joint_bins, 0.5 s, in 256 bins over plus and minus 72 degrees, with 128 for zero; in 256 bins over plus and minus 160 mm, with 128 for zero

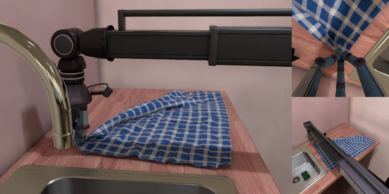R joints 52 206 206 0 -89 -90, 582 -674 45, 1 -2 -100, 79 61 0, 2, tips 0 -9 148, 8 4 148, -8 6 149. Torso joints 721. Camera 896 -37 369, -63 -71 -30, -75 66 -1

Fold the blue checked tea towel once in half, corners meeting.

128 93 93 127 160 129 0 128 128 128 128 128 128 128 128 128 128
